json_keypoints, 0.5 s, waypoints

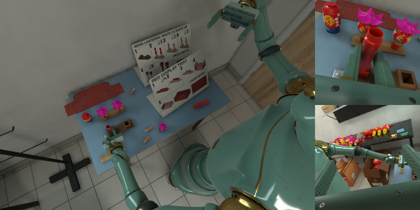R 392 -226 595, 4 100 -8, 99 -5 -15, 110. L 639 263 92, 86 -37 -35, -39 -92 1, 22. Base. Camera 290 300 997, 24 -33 -91, -78 -63 3
{"right": {"points": [387.7, -345.6, 605.1, 327.9, -223.0, 605.0, 456.2, -229.2, 585.6]}, "left": {"points": [535.6, 307.2, 134.1, 630.6, 243.5, 92.1, 647.0, 281.7, 91.9]}, "base": [0.0, 0.0, 0.000]}

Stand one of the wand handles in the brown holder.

{"right": {"points": [391.3, -344.7, 603.4, 331.1, -222.2, 604.6, 459.4, -227.9, 584.4]}, "left": {"points": [538.2, 306.8, 115.1, 637.1, 253.0, 72.4, 645.0, 271.4, 72.3]}, "base": [0.3, 0.4, 0.000]}
